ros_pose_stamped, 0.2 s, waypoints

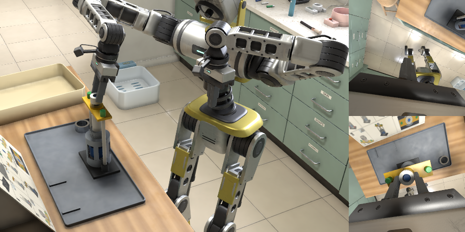R 426 -188 1117, 23 -11 -97, -45 -89 0, 38. L 309 169 1187, 0 0 -100, -21 -98 0, 0. Camera 1332 833 1909, -66 -52 -54, -64 77 4
right_pose: {position: {x: 0.4259, y: -0.1880, z: 1.1166}, orientation: {x: 0.964, y: -0.232, z: 0.127, w: 0.028}}
right_gripper: {position: 0.0375}
left_pose: {position: {x: 0.3094, y: 0.1690, z: 1.1870}, orientation: {x: -0.995, y: 0.103, z: 0.001, w: 0.001}}
left_gripper: {position: 0.0000}

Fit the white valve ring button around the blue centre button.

right_pose: {position: {x: 0.4260, y: -0.1880, z: 1.1076}, orientation: {x: 0.964, y: -0.231, z: 0.127, w: 0.028}}
right_gripper: {position: 0.0332}
